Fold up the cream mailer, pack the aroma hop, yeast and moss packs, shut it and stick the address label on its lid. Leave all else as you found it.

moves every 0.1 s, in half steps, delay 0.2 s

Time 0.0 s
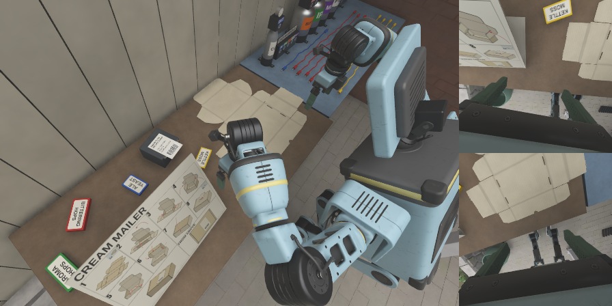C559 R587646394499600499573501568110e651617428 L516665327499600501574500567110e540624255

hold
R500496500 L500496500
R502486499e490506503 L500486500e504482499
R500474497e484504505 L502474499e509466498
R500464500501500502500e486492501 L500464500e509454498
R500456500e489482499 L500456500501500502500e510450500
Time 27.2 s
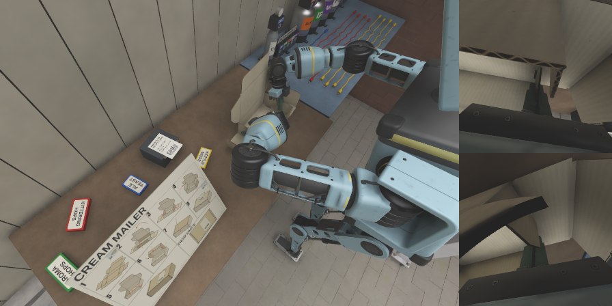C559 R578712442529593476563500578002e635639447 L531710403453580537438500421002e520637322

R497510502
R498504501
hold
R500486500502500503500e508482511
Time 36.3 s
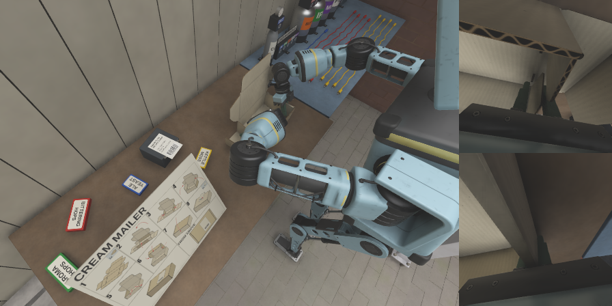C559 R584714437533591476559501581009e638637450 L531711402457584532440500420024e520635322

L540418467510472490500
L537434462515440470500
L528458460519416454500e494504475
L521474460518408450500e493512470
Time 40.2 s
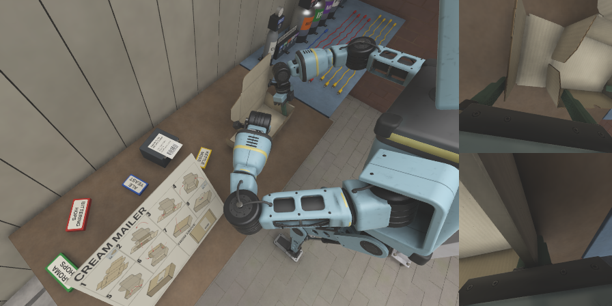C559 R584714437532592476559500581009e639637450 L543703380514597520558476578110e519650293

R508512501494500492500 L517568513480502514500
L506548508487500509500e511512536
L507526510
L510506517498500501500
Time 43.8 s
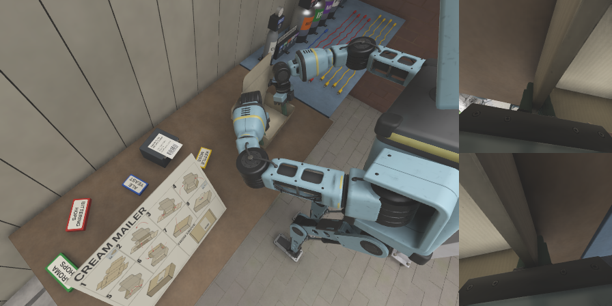C559 R584714438532592476559500581009e639637450 L552710390535590474560499580011e528653327

L499520496497500500500
L501526494496500498500
L502528496496500498500
L503530493495500496500e506506505
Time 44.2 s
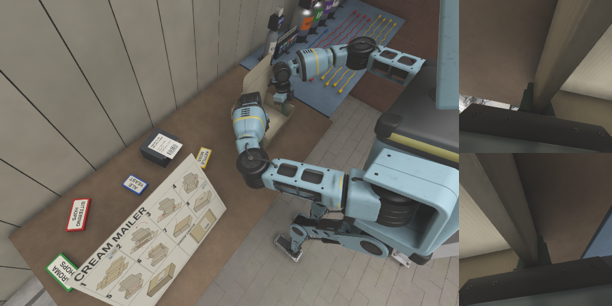C559 R584714438532592476559500581009e639637450 L552712389536590474559500580010e529653327

L504534492493500493500
L506536491491500491500
L506536491
R507512495494500492517
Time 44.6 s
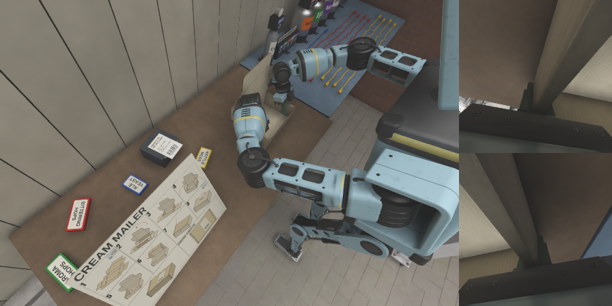C559 R584714438532592476559500581009e638637450 L551713390535590474560500580010e529653328

L506534491
hold
hold
hold
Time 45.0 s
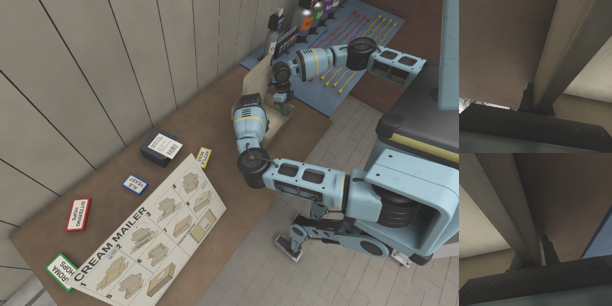C559 R584714438533591476559500580026e638637450 L551713390534591475560499580010e529653328

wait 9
L511534487486500483500
L512536486483498480500
L512538486483498480500
L512538486
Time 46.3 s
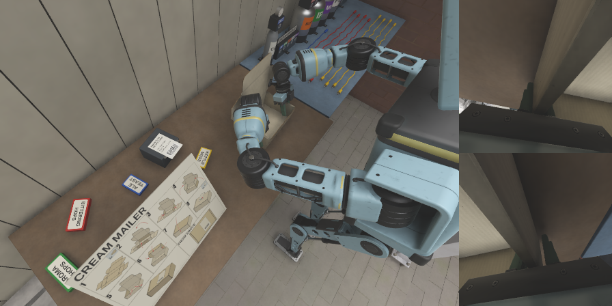C559 R584714437533591475560500580026e638637450 L551713390535590475560499580010e529653328

hold
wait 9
R508476494501500502500
R513436491506500508500
R507412495512500516500
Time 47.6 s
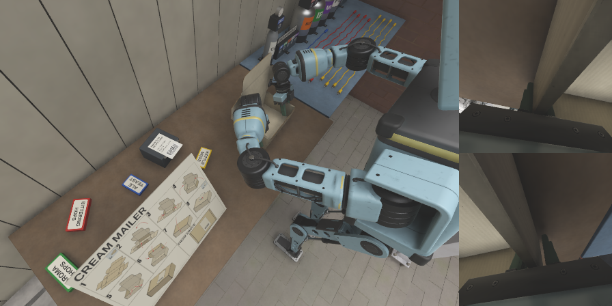C559 R585713437533591476560500580026e638637450 L551713390535590475560499580010e529653328

R499412491515500521500e539434531
R495442462516500523500e528448519
R496474432515500521500e510470507
R495500417514500520500
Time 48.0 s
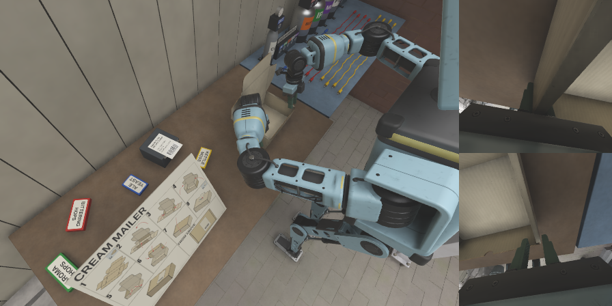C559 R586695434519597486560500580026e647626458 L551713390535590475560499580010e529653328

R490516417513500518500 L512538486
R477542430512500516500
R468562452507500513500
R470548482503500508500
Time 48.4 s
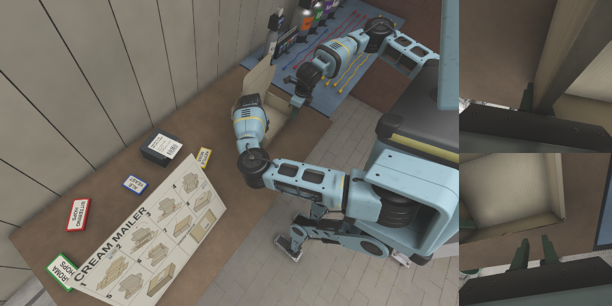C559 R585695416504600498559499580026e646622457 L551713390535590475560499580010e529653328

R476522505
R482508513
R487504512
R491502509
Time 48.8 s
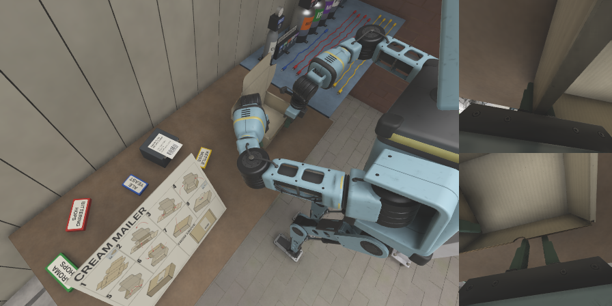C559 R580703412499600501560500580026e641627454 L551713390535590475560499580010e529653328

hold
L512538486482500481500
R495504503
R495504503
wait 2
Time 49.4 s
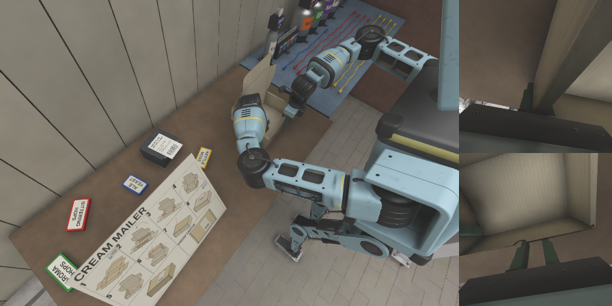C559 R578703413499600500560500580026e640627453 L552713390535590475560499580010e529653328

hold
hold
R495504506
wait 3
R493506505 L510538480
R492506506 L510538476
R493504505
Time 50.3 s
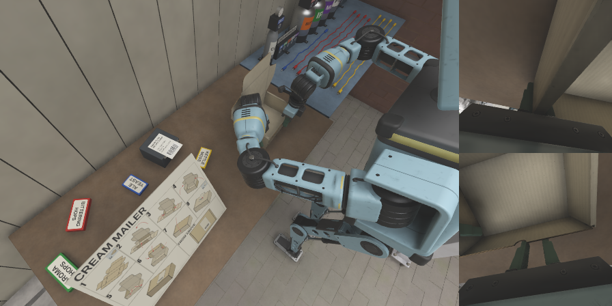C559 R578703413499600500560500580026e640627453 L552713390535590475559499580010e529653328

L510538476482500481504
hold
hold
L508540477483500483500
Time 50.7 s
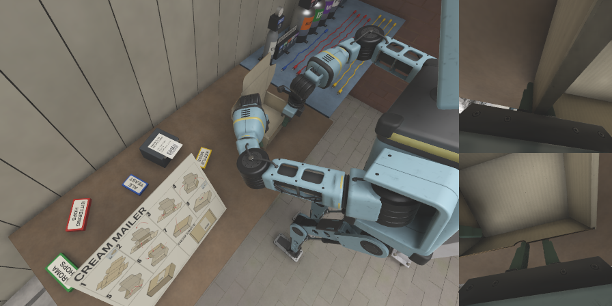C559 R578704414499600500560500580026e640628453 L552713390536590475560498580014e529653327

hold
hold
hold
L508540477483500483516
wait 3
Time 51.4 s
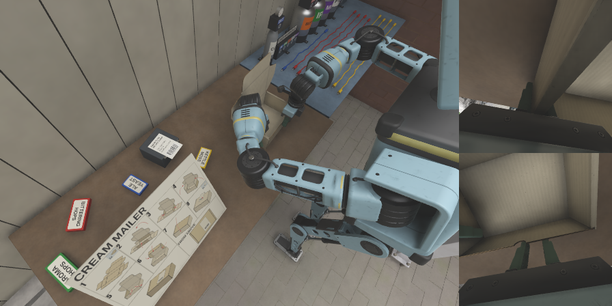C559 R578704414499600500560500580026e640628453 L552713390536590475560499580019e529653327

hold
hold
L505526487489500491483
L503516493494500499479
L503508493497500500500
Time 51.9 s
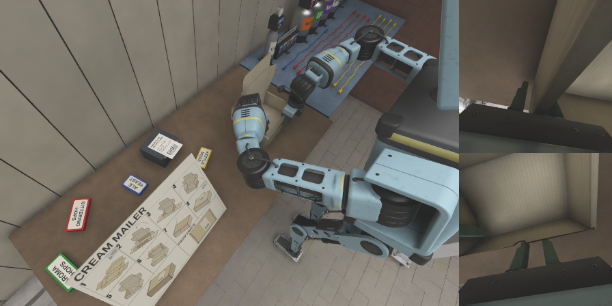C559 R578704414499600500560500580026e640628453 L551713390535590475560499580030e529653327

R500494503e500488500 L505502494499500498500
R516456508500498500500e517466513
R530416515500494500500e536446523 L503502493496500498500
R529394513498486501500e538440522
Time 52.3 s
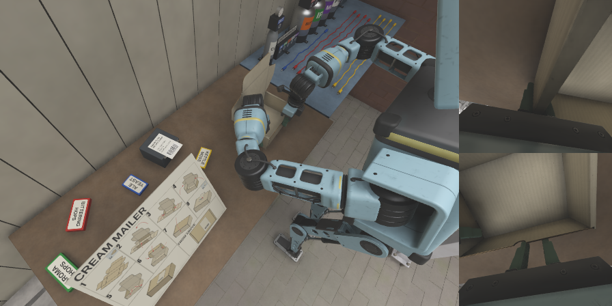C559 R578702414500600500559500580026e640627453 L551713390532592478559499580010e528653326

R513386508497476502500e530438515
R504386502497468502500e522442507
R498384501498462504510e518446502
R497384500495460503500e517448500 L502504499
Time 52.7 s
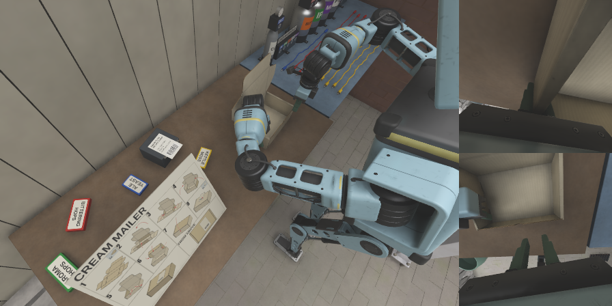C559 R583678416498600499548502588026e648614458 L552713389532592477559499581009e527653325

R498386501495458503500
R493388515496456505500
R483396534496452505500
R470430565495452503500
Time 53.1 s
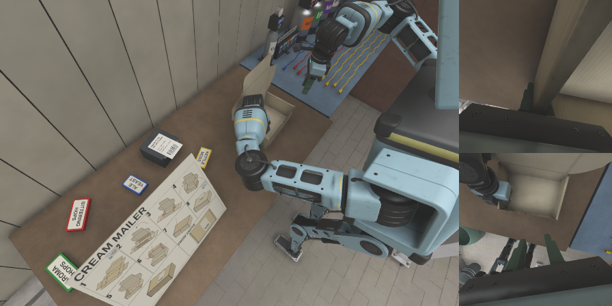C559 R582651417495600495518506598036e651602458 L552713389532592477559500581009e528653325

R460466592495452503500e497504500
R453490607496456505500e489512498
R451500611496458505500e478516493
R453506610496460505500e466516487
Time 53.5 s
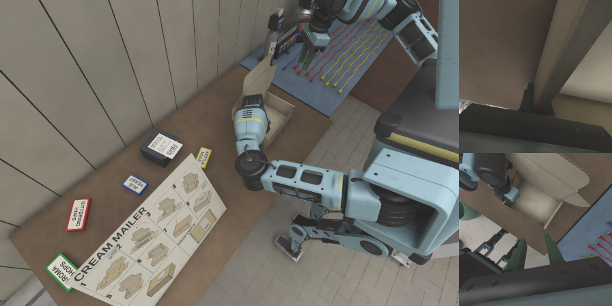C559 R576637432494599489482509598036e652599458 L552713389532592477559500581009e528653325

R457506605499462506500e457512481
R462514588499464506500e454510477
R467528575498466504500
R470532568501466504500
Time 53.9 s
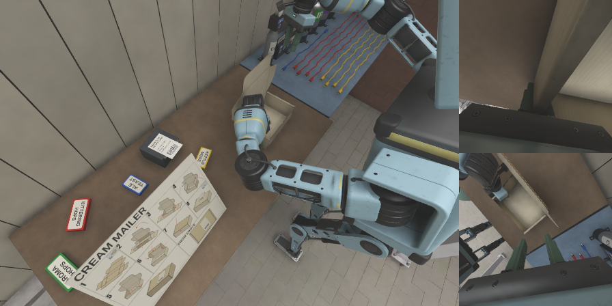C559 R567637455493599484453511588036e645601455 L552713389532592477559500581009e528653325

R479566547499464506500
R489602523499460506500
R497602510498464504500
R500576503500474503500
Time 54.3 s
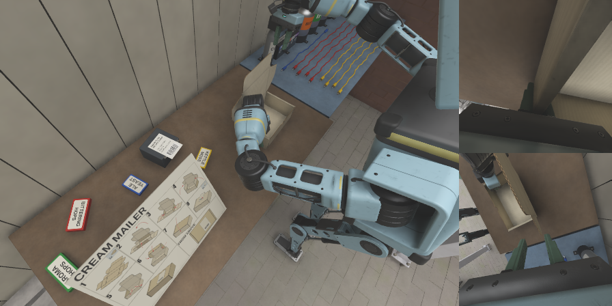C559 R562648467494598480431511572036e635606449 L552713389532592477559499580009e528653325

R498542501501486502500
R500518500
R499504498
hold
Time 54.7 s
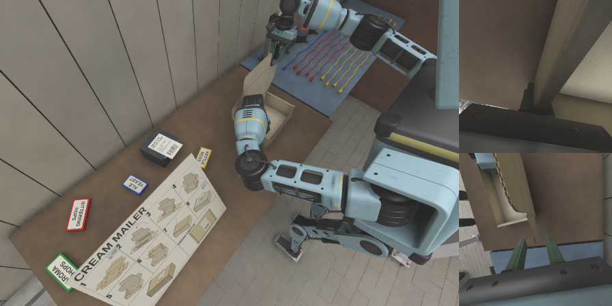C559 R561662468496598479420509559036e634615449 L552713389532592477559500581009e528653325

hold
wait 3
R502500499
R503500498
hold
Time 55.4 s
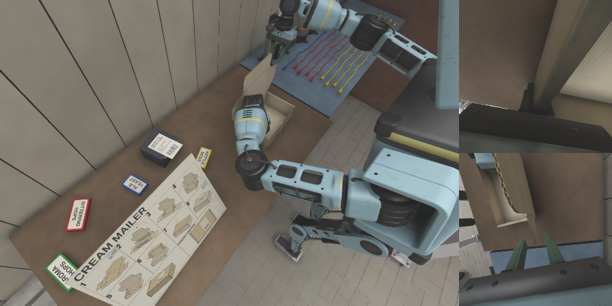C559 R561662467496598479420509559036e634615450 L552713389532592477559500581009e528653325

hold
hold
R501524494e509506506
R501548487501500502500
R500560483
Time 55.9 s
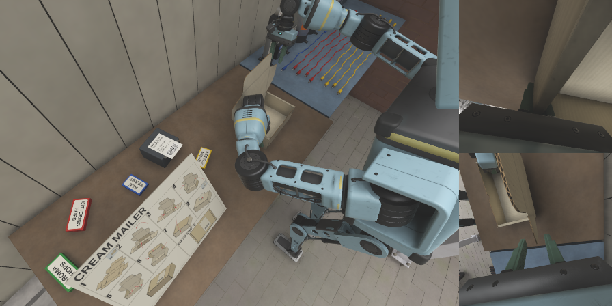C559 R562662467496598479420509559036e635616450 L552713389532592477559500581009e528653325

R500554483501500504478
R501544487
R500532490501500502466 L500504497
R499518496 L502510496495500496500
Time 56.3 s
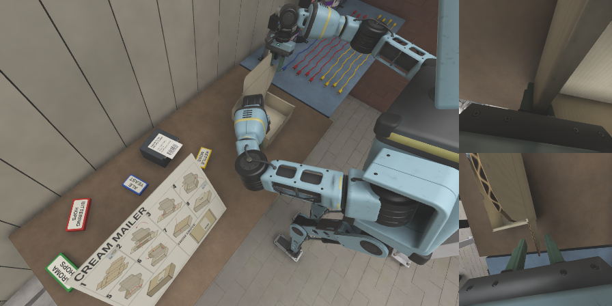C559 R562673464495598480420508559034e639621453 L552713389532592477559499581009e528653325

L504516495494500495500
L502518496
hold
R505504497502500503500
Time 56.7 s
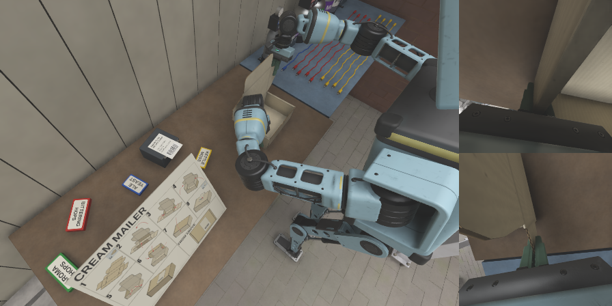C559 R562677463493598481420506560002e640623453 L552713389532592477559500580009e528653326

R512504489506500508500
R515504487507498510500
R517506486506498508500e540496521
R513506488503498505500
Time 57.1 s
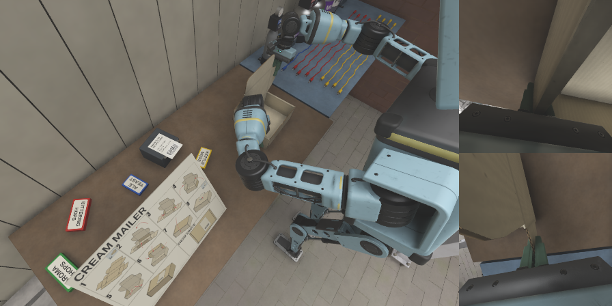C559 R563677462490598484420501560002e644623456 L552713389532592477560500580010e528653326

R509506491
R503506493500496503500 L504520495494498492500
L505526494493498490500
L507532493490496490500
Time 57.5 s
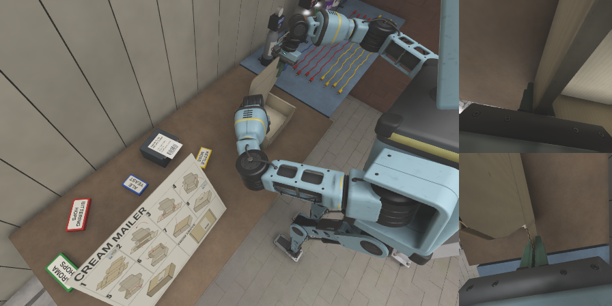C559 R566677460485598488421495561002e650623459 L551714389531592476561500580010e528653326

L507538490490494490500
L507540490491494487500
L507542490
L507542490489494488500
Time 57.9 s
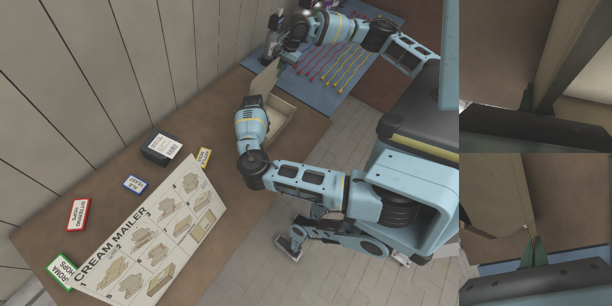C559 R566677460485598488421495561002e651623459 L551714389532592475561500579010e528653326

hold
hold
L509540489
hold
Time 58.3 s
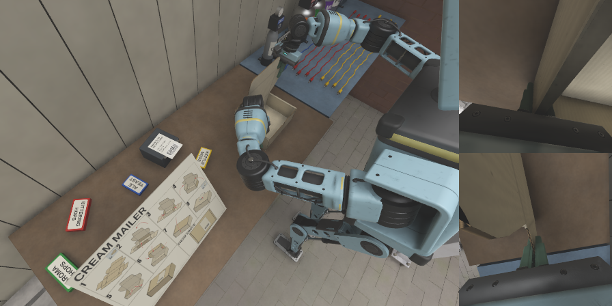C559 R566677460485598488421495561002e651623459 L551714389531592476562500579010e528653326

hold
R495504503500500500500
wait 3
R495504503500500500500
hold
